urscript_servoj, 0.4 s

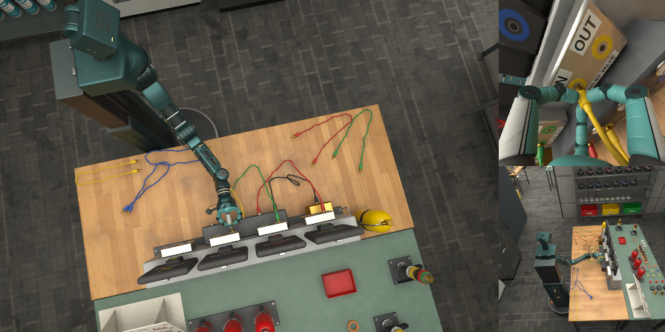R joints 64 27 66 63 28 113, 276 -645 157, -1 -91 -41, -1 41 -91, 15, tips 0 -13 134, 15 8 133, -14 8 133. Torso joints 639. Base. Camera 376 -567 1482, 3 14 -99, 98 -21 0
servoj([1.1188, 0.4781, 1.1505, 1.0928, 0.4970, 1.9639])
rq_move(230)
set_thumb([0.000, -0.013, 0.134])
set_index([0.015, 0.008, 0.133])
set_middle([-0.014, 0.008, 0.133])
set_torso([0.639])
set_base([0.000, 0.000, 0.0000])

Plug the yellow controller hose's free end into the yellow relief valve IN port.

servoj([1.1159, 0.4814, 1.1396, 1.0822, 0.5051, 1.9752])
rq_move(255)
set_thumb([0.000, 0.000, 0.123])
set_index([-0.011, -0.003, 0.109])
set_middle([0.012, -0.003, 0.108])
set_base([0.000, 0.000, -0.0002])
